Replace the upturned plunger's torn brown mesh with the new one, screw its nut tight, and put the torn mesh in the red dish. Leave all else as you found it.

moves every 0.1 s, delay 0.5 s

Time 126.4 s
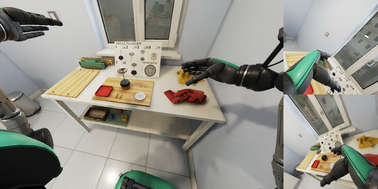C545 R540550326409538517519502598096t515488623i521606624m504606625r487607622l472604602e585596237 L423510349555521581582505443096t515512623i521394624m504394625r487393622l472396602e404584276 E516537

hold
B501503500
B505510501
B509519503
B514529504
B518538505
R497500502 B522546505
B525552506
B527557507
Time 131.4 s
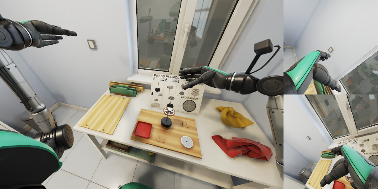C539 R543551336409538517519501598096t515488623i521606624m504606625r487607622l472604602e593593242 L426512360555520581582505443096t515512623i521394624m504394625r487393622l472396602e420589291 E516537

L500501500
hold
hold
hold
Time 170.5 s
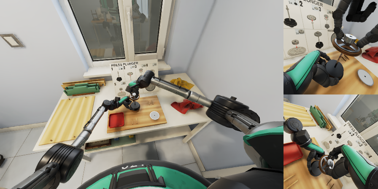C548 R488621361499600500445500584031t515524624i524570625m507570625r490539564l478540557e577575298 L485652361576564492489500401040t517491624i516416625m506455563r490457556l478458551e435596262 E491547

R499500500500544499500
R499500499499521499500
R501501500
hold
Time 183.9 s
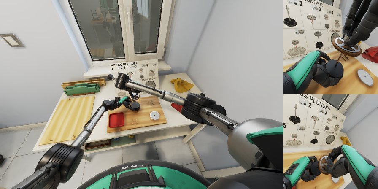C548 R488621360500600500544500590018t516530624i524563625m506562625r490540564l479540558e553575302 L485652361577564492489500401040t516491624i516416625m506455563r490457556l478458551e436596262 E491547

R501501500499451501500r500501497l500501498
R501502500499454501500l500501498
R501502501499455501500
R501501501499455500500r500501498l500501498
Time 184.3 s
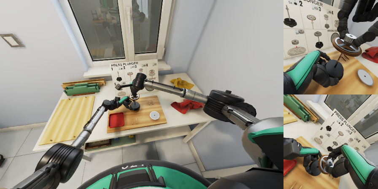C548 R488621360501600500463501593017t516531624i524564625m506563625r490540561l479540555e573571302 L485652361576564492489500401040t516491624i516417625m506455563r490457556l478458551e435596262 E491547

R501501501499454500500
R501501501499451500500
R501501501499452500500r499502499
R501501501499454500500
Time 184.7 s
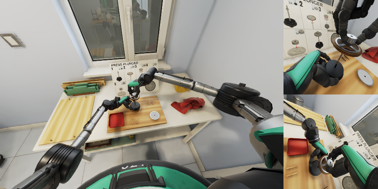C548 R489620361501600500412500547017t516531624i524563625m506563625r490541558l478541552e580564304 L485652361576564492489501401040t516491624i517417625m506455563r490457556l478458551e435596262 E491547

R500501501500458500500
R500501501500473500500
R501501501500489500500
Rt500511497i499494498
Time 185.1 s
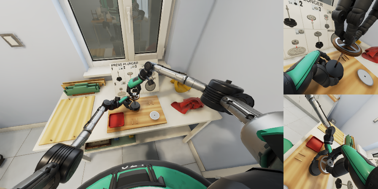C548 R489620361501600500402501481017t516531624i524563625m506563625r490541556l478542551e570563307 L485652361576564492489500401040t516491624i517417625m506455563r490457556l478458551e435596262 E491547

hold
Rt500508498i499495499m500496499
R501501501500502499500t500503499i500498499m500498499
Rt500499500i500501500m500500499
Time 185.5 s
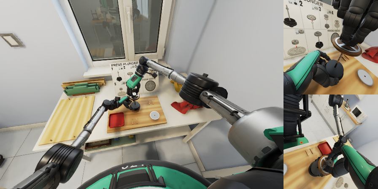C548 R488620361499600500422500437017t515530624i524562625m506562625r490543556l478542551e549559310 L485652361577564492489500401040t516491624i517416625m506455563r490457556l478458551e436596262 E491547

R502501501500504500500t500499500i500501500m500501500
R502501501500508500500t501498500i500502500m500502500
R501501501500523500500t501498500i500502500m500502500e537507497
R501501501500540500500t500495500i500506500m500505500r500499501l500500501
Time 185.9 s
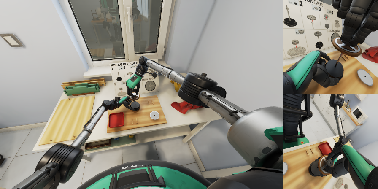C548 R488620361499600500423500437017t515530624i524563625m506562625r490543556l478542551e548558310 L485652361576564492489500401040t516491624i516416625m506455563r490457556l478458551e435596262 E491547

R501500499500548501500i500506500m500506500r500498504l500499504
R500499499500549502500m501505500l501497504
R499499499500548501500i500501500m501501500r500499506l500499504
R499500499500546501500r500499505l500500502
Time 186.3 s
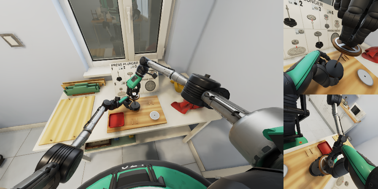C548 R489620361500600500417500445022t515528624i524565625m506565625r490543556l478542551e551559310 L485652361577564492489500401040t516491624i516416625m506455563r490457556l478458551e435596262 E491547

R498500499500544501500m500499500r500499504l500500502
R499500499500544501500r500500502l501500502
R499499500501545501500r500500502
R499499501501546500500l501500502
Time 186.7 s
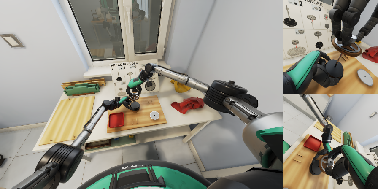C548 R489621361501600500400501509032t515524624i524571625m506571625r490541560l478540554e572563306 L485652361576564492489500401040t516491624i516416625m506455563r490457556l478458551e435596262 E491547

R498499502500550500500
R498500502500555500500r500500501
R498500501501558500500l500499501
R499500501501558499500e449510504
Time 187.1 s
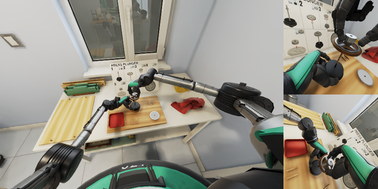C548 R489621360500600499426501567032t515523624i524570625m506570625r490540564l478540557e580563304 L485652361576564492489500401040t516491624i516416625m506455563r490457556l478458551e435596262 E491547

R499501501500558499500
R499500501499554499500
R499500499499535499500
hold
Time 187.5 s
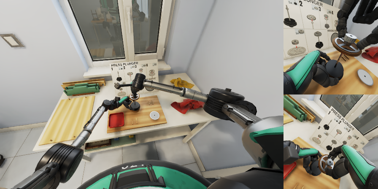C548 R488621360499600500491500600032t515523624i524570625m506570625r490540566l479540559e573569303 L485652361576564492489500401040t516491624i516416625m506455563r490457556l478458551e435596262 E491547

hold
hold
hold
hold
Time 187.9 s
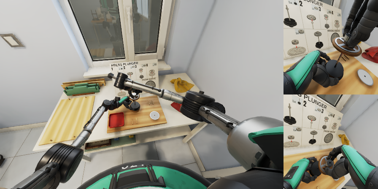C548 R488621361499600500564500577032t515523624i524570625m506570625r490540566l478539559e552573303 L485652361576564492489500401040t516491624i516416625m506455563r490457556l478458551e435596262 E491547

Rt500504500i500495500m500495500
R500501501500499500500
R500501501500498500500t500504500i500495500m500495500
R500500501500497500500t500503500i500495500m500495500
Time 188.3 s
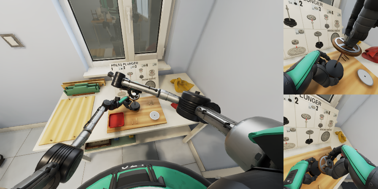C548 R488621360500600500568500574032t515523624i524570625m506570625r490540566l478539559e548573303 L485652361576564492489500401040t516491624i516416625m506455563r490457556l478458551e435596262 E491547

R500500501499497500500t500503500i500495500m500495500
R500500501499498500500t500503500i500497500m500495500
R500501500500498500500t500501500i499498499m500499499
R500501500500494500500t500506498i499496498m500497498r500500498l501501499
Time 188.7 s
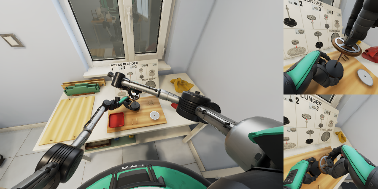C548 R488621360500600500567500574024t515527624i524566625m506566625r490540566l478539559e548573303 L485652361576564492489500401040t516491624i516416625m506455563r490457556l478458551e435596262 E491547

R500501500500475500500t501511497i499494498m500495497r500500497l501500497e527497503
R501500500500455500500t501512497i499492498m500494498l501501497
R501500500500445500500r500500497
R501501500499443500500r500500497l501500498
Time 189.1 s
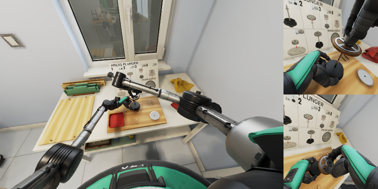C548 R488621360500600500564500576019t515528624i524563626m506562626r490540566l478539559e548573303 L485652361576564492489500401040t516491624i516417625m506455563r490457556l478458551e435596262 E491547

R501501499499442500500m499494498l500500498e546485497
R501501499499443501500t500510497r500500497l500500498
R501501499499447501500e526481501
R501502500499452501500m500493497r500501497l500501498
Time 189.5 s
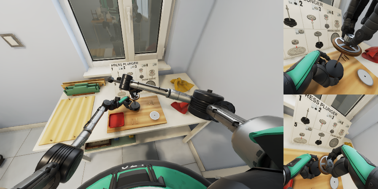C548 R488621360500600500525500597017t516530624i524563625m507562625r490540564l479540557e559572304 L485652361577564492489500401040t516491624i516417625m506455563r490457556l478458551e435596262 E491547

R501502500499456501500
R501501501499457501500
R501501501499457500500r500501498l500501498
R501502501499455500500
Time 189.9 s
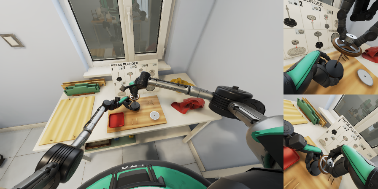C548 R488621360501600500446500584017t515531624i524563626m506563625r490540560l479540554e577567303 L485652361576564492489500401040t516491624i517417625m506455563r490457556l478458551e435596262 E491547

R501501501499452500500
R501501501499452500500m500494498r500501499
R500501502499454500500
R500501502499457500500
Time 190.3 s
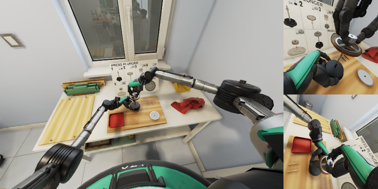C548 R489620361500600501406500534017t515531624i524563626m506562625r490541558l478541552e580561305 L485652361576564492489501401040t516491624i517417625m506455563r490457556l478458551e435596262 E491547

R501501501500470500500
R501500500500486500500
hold
R501501501500500499500
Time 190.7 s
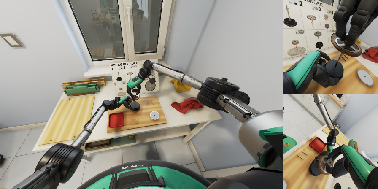C548 R489620361500600501405500468017t514530624i524562625m506563625r490542556l478542551e566562308 L485652361576564492489500401040t516491624i517416625m506455563r490457556l478458551e435596262 E491547

hold
Rt503511497r499501500
R501499501
R501497501
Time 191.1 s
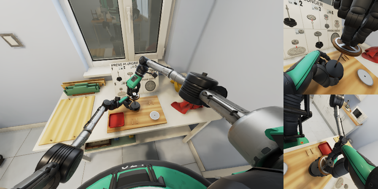C548 R488620361499600500423499437017t514530624i524562625m506562625r490542556l478542551e548558310 L485652361577564492489500401040t516491624i517416625m506455563r490457556l478458551e436596262 E491547

R501495501
R501494501
R501494501
R500494501
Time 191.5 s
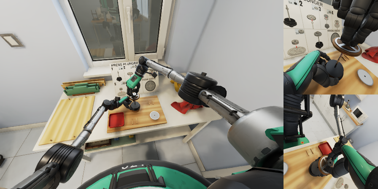C548 R488620361500600500423500437017t514530624i524562625m506562625r490543556l478542551e547558310 L485652361576564492489500401040t516491624i516416625m506455563r490457556l478458551e435596262 E491547

hold
R500498501
hold
hold
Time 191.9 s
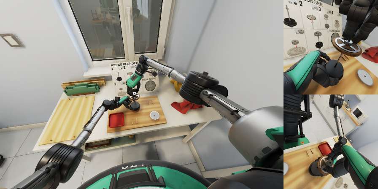C548 R489618361500600500422500437017t515530624i524562625m506562625r490543556l478542551e548557311 L485652361576564492489500401040t516491624i516416625m506455563r490457556l478458551e435596262 E491547

Lt499469496i502532493
Lt499470496i502527496
Lt496484500i500513501m500500502
Lt499498502i499496502m500501505r500502502l500501501
Lt499515500i498482499m500500506r500502506l501501503
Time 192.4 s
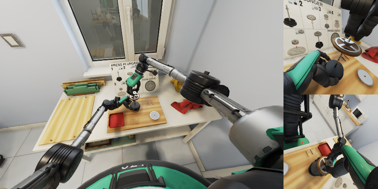C548 R489617361500600500422500437017t515530624i524562625m506562625r490543556l478542551e549557311 L485652361576564492489500401040t517491624i517417625m506455563r490457556l478458551e435596262 E491547

Lt499520498m500500506r500503506l501502507
Lt497518497m500500506r500501507l500501504
R500500500 Lt499509498i500493498m500501505
Lm500500503l500500502
Li500497499m500500503r500500501
Lm500500503r500500501
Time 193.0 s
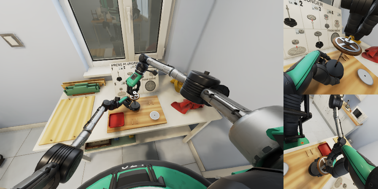C548 R489617361500600500422500437017t515530624i524562625m506562625r490543556l478542551e549557311 L485653361576564492489500401053t517499626i516405627m506456569r490459560l478459553e435596262 E491547

Ll500500501
hold
hold
Ll501500501
